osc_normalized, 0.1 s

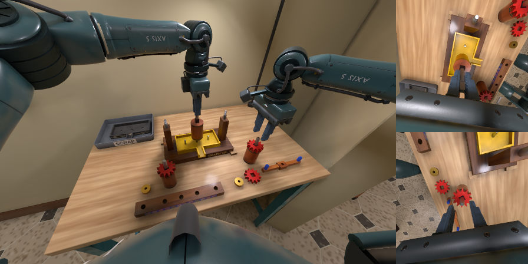R 422 -234 147, 0 0 -100, 98 18 0, 34. L 505 -27 189, 0 0 -100, -98 -19 0, 11. Base. Head -4 42. Camera 113 -5 439, 74 -5 -67, -7 -100 0

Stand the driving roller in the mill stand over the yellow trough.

[0.000, 0.000, -0.012, 0.000, 0.000, 0.000, 0.38, 0.000, 0.000, -0.006, 0.000, 0.000, 0.000, 0.88, 0.000, 0.000, 0.000, 0.000, 0.000]
